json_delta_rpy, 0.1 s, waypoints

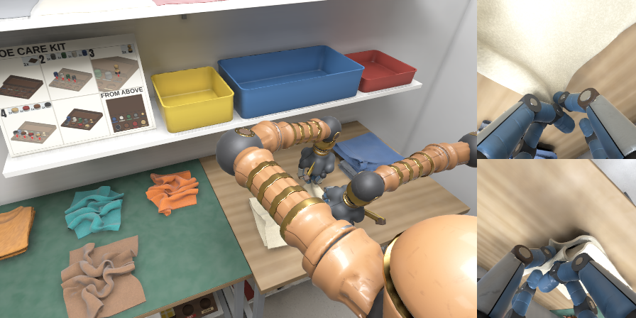R 560 -43 96, 40 -9 -91, 11 99 -5, 2, tips 0 -15 180, -21 0 142, 0 7 175, -48 0 179. L 742 -67 97, 19 -6 -98, 11 99 -4, 3, tips 0 6 176, -21 0 142, 0 -16 177, -72 0 179. Base. Camera 25 506 920, 72 -27 -64, -35 -94 1

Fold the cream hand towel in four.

{"right": {"position": {"x": 1.5, "y": 20.8, "z": 14.4}, "rotation": {"roll": -3.9, "pitch": 0.6, "yaw": 0.0}, "grip": 0.00, "thumb": {"thumb_x": 0.0, "thumb_y": 12.8, "thumb_z": -6.9}, "index": {"index_x": 0.4, "index_y": 0.0, "index_z": 0.7}, "middle": {"middle_x": 0.1, "middle_y": -9.9, "middle_z": -5.9}, "ring": {"ring_x": 0.1, "ring_y": 0.0, "ring_z": 0.1}}, "left": {"position": {"x": 2.6, "y": 21.2, "z": 15.4}, "rotation": {"roll": -4.1, "pitch": 0.4, "yaw": 0.0}, "grip": 0.00, "thumb": {"thumb_x": 0.0, "thumb_y": -8.8, "thumb_z": -5.8}, "index": {"index_x": 0.0, "index_y": 0.0, "index_z": 0.1}, "middle": {"middle_x": -0.1, "middle_y": 12.9, "middle_z": -7.0}, "ring": {"ring_x": 0.5, "ring_y": 0.0, "ring_z": 0.0}}, "base": {"forward": 0.2, "left": -0.2, "turn_left": 0.0}}
